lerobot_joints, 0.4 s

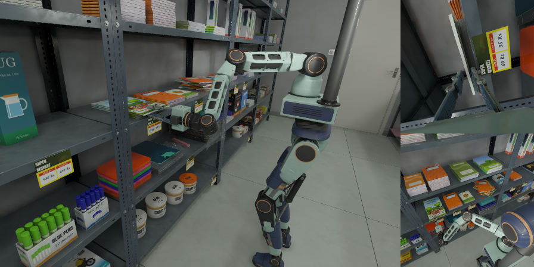R joints -28 88 48 79 18 -98 42, 590 478 971, 100 5 1, 1 1 -100, 24. Torso joints 426. Base. Camera -66 1200 1263, 45 -81 -38, -86 -51 5
{"j1.pos": -28.3, "j2.pos": 87.9, "j3.pos": 47.8, "j4.pos": 79.4, "j5.pos": 17.9, "j6.pos": -97.6, "j7.pos": 41.7, "grip.pos": 18, "t1.pos": 426.4, "forward.pos": 0.0, "left.pos": 0.0, "turn_left.pos": 0.0}

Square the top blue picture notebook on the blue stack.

{"j1.pos": -22.8, "j2.pos": 82.6, "j3.pos": 53.8, "j4.pos": 91.6, "j5.pos": 24.2, "j6.pos": -98.8, "j7.pos": 39.2, "grip.pos": 18, "t1.pos": 421.9, "forward.pos": 0.0, "left.pos": -0.1, "turn_left.pos": 0.0}
